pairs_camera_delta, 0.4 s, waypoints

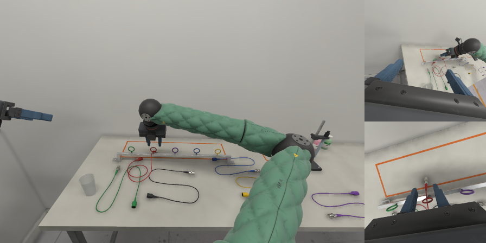R -130 102 765, -5 69 72, 100 5 3, 40. L -456 -14 513, 45 17 88, 89 2 -46, 110. Camera 554, 5 -87 -49

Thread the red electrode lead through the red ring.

R: position x=+0 y=+34 z=+42 rotation rx=+3.1 ry=+5.0 rz=+2.8 | L: position x=+0 y=+0 z=+1
